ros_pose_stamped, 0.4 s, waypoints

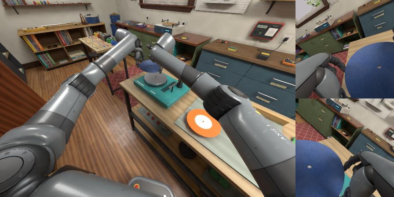R 757 55 174, 6 12 -99, 94 -34 2, 43, tips 14 5 123, 27 85 125, 6 44 73, -13 40 65. L 792 230 176, 1 -13 -99, -100 9 -2, 43, tips 15 -6 124, 27 -86 125, 6 -44 73, -13 -40 65. Base. Camera 129 19 515, 68 16 -72, 23 -97 0
right_pose: {position: {x: 0.7575, y: 0.0552, z: 0.1736}, orientation: {x: -0.816, y: -0.574, z: -0.058, w: 0.030}}
right_gripper: {position: 0.0435}
right_thumb: {thumb_x: 0.0141, thumb_y: 0.0045, thumb_z: 0.1233}
right_index: {index_x: 0.0270, index_y: 0.0852, index_z: 0.1250}
right_middle: {middle_x: 0.0056, middle_y: 0.0439, middle_z: 0.0732}
right_ring: {ring_x: -0.0131, ring_y: 0.0402, ring_z: 0.0651}
left_pose: {position: {x: 0.7918, y: 0.2301, z: 0.1757}, orientation: {x: 0.674, y: -0.736, z: 0.052, w: 0.041}}
left_gripper: {position: 0.0427}
left_thumb: {thumb_x: 0.0154, thumb_y: -0.0058, thumb_z: 0.1236}
left_index: {index_x: 0.0271, index_y: -0.0862, index_z: 0.1249}
left_middle: {middle_x: 0.0056, middle_y: -0.0438, middle_z: 0.0731}
left_ring: {ring_x: -0.0132, ring_y: -0.0404, ring_z: 0.0649}
base: {forward: 0.0000, left: 0.0000, turn_left: 0.000}

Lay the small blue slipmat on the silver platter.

right_pose: {position: {x: 0.7656, y: 0.0245, z: 0.1552}, orientation: {x: -0.816, y: -0.574, z: -0.058, w: 0.029}}
right_gripper: {position: 0.0418}
right_thumb: {thumb_x: 0.0167, thumb_y: 0.0063, thumb_z: 0.1233}
right_index: {index_x: 0.0267, index_y: 0.0854, index_z: 0.1250}
right_middle: {middle_x: 0.0056, middle_y: 0.0439, middle_z: 0.0731}
right_ring: {ring_x: -0.0131, ring_y: 0.0402, ring_z: 0.0657}
left_pose: {position: {x: 0.7993, y: 0.1932, z: 0.1563}, orientation: {x: 0.670, y: -0.739, z: 0.052, w: 0.042}}
left_gripper: {position: 0.0416}
left_thumb: {thumb_x: 0.0166, thumb_y: -0.0060, thumb_z: 0.1237}
left_index: {index_x: 0.0271, index_y: -0.0843, index_z: 0.1249}
left_middle: {middle_x: 0.0056, middle_y: -0.0438, middle_z: 0.0730}
left_ring: {ring_x: -0.0131, ring_y: -0.0404, ring_z: 0.0657}
